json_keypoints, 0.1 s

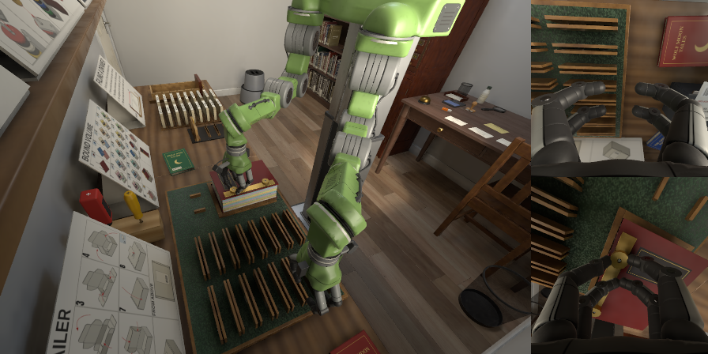R 471 135 114, 0 0 -100, 43 -90 0, 19, tips 18 -17 146, 18 18 146, -18 6 142, -18 -6 142. L 436 546 142, 0 1 -100, -1 100 1, 36, tips 18 27 131, 18 -26 131, -18 -26 130, -18 26 131. Base. Camera 655 717 695, -33 -67 -66, -91 40 5
{"right": {"points": [471.9, 135.4, 233.8, 463.1, 152.8, 113.8, 479.9, 117.9, 113.8], "thumb": [17.6, -17.1, 146.2], "index": [18.4, 17.6, 145.6], "middle": [-18.4, 6.0, 142.3], "ring": [-18.4, -6.5, 142.0]}, "left": {"points": [437.0, 543.9, 261.6, 436.3, 573.7, 142.0, 436.6, 517.4, 141.2], "thumb": [18.4, 26.5, 130.7], "index": [18.4, -25.9, 130.6], "middle": [-18.4, -26.1, 130.4], "ring": [-18.4, 26.2, 131.0]}, "base": [0.0, 0.0, 0.000]}

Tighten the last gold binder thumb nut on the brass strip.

{"right": {"points": [471.2, 137.0, 234.0, 467.0, 148.4, 114.0, 474.8, 125.7, 114.0], "thumb": [18.6, -4.6, 140.7], "index": [18.4, 0.1, 138.6], "middle": [-18.4, 0.0, 139.2], "ring": [-18.4, -0.4, 139.0]}, "left": {"points": [437.2, 543.9, 261.4, 436.5, 573.7, 141.9, 436.8, 517.5, 141.0], "thumb": [18.4, 26.3, 131.5], "index": [18.4, -26.5, 130.5], "middle": [-18.4, -25.6, 130.3], "ring": [-18.4, 26.3, 130.9]}}
